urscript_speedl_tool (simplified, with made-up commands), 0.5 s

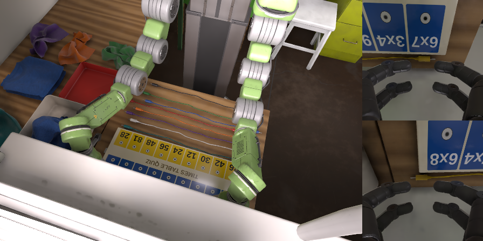R -303 865 252, -7 97 -22, 96 0 -30, 31, tips 18 -24 131, 18 23 131, -18 23 131, -18 -23 131. L 166 865 110, -7 98 -21, 95 0 -30, 31, tips 18 23 131, 18 -24 130, -18 -24 130, -18 24 130. Base. Camera 942, 2 88 48, 100 -2 0

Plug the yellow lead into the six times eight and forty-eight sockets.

right: speedl(in_tool([-0.033, -0.003, 0.095, 0.01, -0.04, 0.02]), a=5)
right: rq_move(191)
right: set_thumb([0.000, 0.000, 0.000])
right: set_index([0.000, 0.000, 0.000])
right: set_middle([0.000, 0.000, 0.000])
right: set_ring([0.000, 0.000, 0.000])
left: speedl(in_tool([-0.045, 0.007, 0.093, -0.01, -0.08, 0.02]), a=5)
left: rq_move(192)
left: set_thumb([0.000, 0.000, 0.000])
left: set_index([0.000, 0.000, 0.000])
left: set_middle([0.000, 0.000, 0.000])
left: set_ring([0.000, 0.000, 0.000])
set_base([0.000, 0.000, 0.000])
